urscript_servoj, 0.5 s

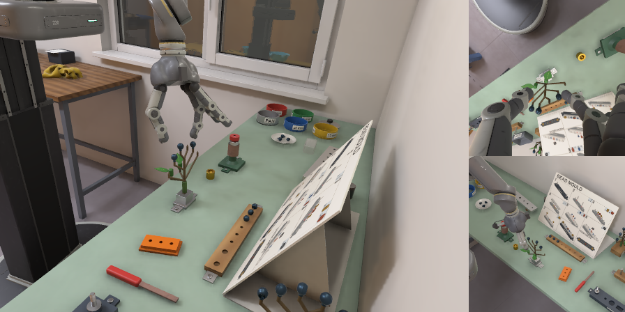R joints -48 51 -48 132 -85 -28 69, 481 -21 188, 16 -15 -98, 68 73 0, 56, tips 0 -39 181, 30 125 157, 0 40 183, -30 123 159. Torso joints 940. Camera 796 -663 494, -22 86 -46, 95 29 9
servoj([-0.8332, 0.8816, -0.8364, 2.3099, -1.4757, -0.4897, 1.1973])
rq_move(162)
set_thumb([0.000, -0.039, 0.181])
set_index([0.030, 0.125, 0.157])
set_middle([0.000, 0.040, 0.183])
set_ring([-0.030, 0.123, 0.159])
set_torso([0.940])

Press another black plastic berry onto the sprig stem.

rq_move(0)
set_thumb([0.000, -0.093, 0.176])
set_index([0.030, 0.125, 0.156])
set_middle([0.000, 0.090, 0.178])
set_ring([-0.030, 0.126, 0.155])
